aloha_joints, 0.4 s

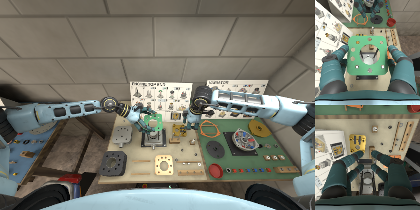R joints 81 52 -98 117 -102 79 65, 404 -172 1005, 0 0 -100, -100 -2 0, 16, tips 18 -16 131, 19 16 131, -19 16 131, -19 -16 131. L joints 79 55 -103 114 -64 33 -145, 407 37 1036, 0 -76 -65, -100 0 0, 88, tips 19 54 133, 19 -50 134, -19 -58 132, -19 58 132. Torso joints 832. Base. Head 0 52. Camera 129 0 1526, 62 0 -79, 0 -100 0
[1.373, 0.965, -1.803, 1.987, -1.124, 0.578, -2.537, 0.79, 0.019, 0.054, 0.133, 0.019, -0.050, 0.134, -0.019, -0.058, 0.132, -0.019, 0.058, 0.132, 1.413, 0.910, -1.703, 2.044, -1.772, 1.385, 1.142, 0.14, 0.018, -0.016, 0.131, 0.019, 0.016, 0.131, -0.019, 0.016, 0.131, -0.019, -0.016, 0.131, 0.832, 0.000, 0.000, 0.000, -0.001, 0.901]

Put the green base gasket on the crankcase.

[1.343, 0.952, -1.804, 1.964, -1.126, 0.564, -2.563, 0.78, 0.019, 0.054, 0.133, 0.019, -0.050, 0.134, -0.019, -0.050, 0.134, -0.019, 0.050, 0.134, 1.413, 0.910, -1.703, 2.044, -1.772, 1.385, 1.142, 0.15, 0.018, -0.016, 0.131, 0.019, 0.016, 0.131, -0.019, 0.016, 0.131, -0.019, -0.016, 0.131, 0.832, 0.000, 0.000, 0.000, -0.001, 0.901]
